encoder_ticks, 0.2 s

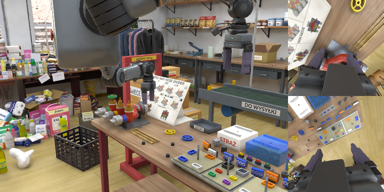R joints 115 14 -113 86 -76 26 160, 529 -78 453, 0 0 -100, 0 -100 0, 94. L joints 22 20 45 65 -31 -95 -68, 443 615 157, 0 0 -100, -78 -63 0, 74. Torso joints 656. Base. Camera -109 -877 606, 32 91 -25, 94 -34 -2
3362,2213,762,3028,1188,2340,3867,94,2298,2271,2558,2792,1691,968,1279,74,656,0,0,2048

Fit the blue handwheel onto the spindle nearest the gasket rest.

3362,2213,762,3028,1189,2340,3867,94,2288,2226,2502,2820,1673,976,1283,74,656,0,0,2048
